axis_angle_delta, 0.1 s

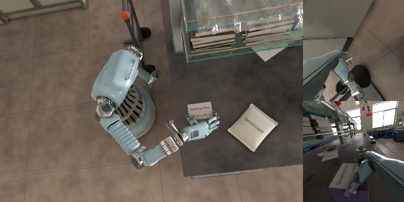R 655 -8 1000, -40 61 -68, 85 53 -2, 107, tips 16 26 127, 24 149 128, 6 149 128, -12 150 123, -28 157 102. L 62 362 188, -82 -3 -57, -38 -72 58, 108, tips 16 -23 126, 25 -155 127, 7 -155 127, -11 -156 122, -28 -156 103. Camera 751 -340 2201, -27 23 -93, 88 46 -14

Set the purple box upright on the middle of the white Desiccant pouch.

right position: 2.1 0.7 1.9; rotation: -0.02 0.02 -1.00 2.5; gripper: 9.3; thumb: 0.1 1.6 0.3; index: -0.1 -1.5 0.3; middle: 0.0 -0.9 0.1; ring: 0.0 -0.6 0.1; little: 0.0 0.0 0.0
left position: 0.0 0.0 0.0
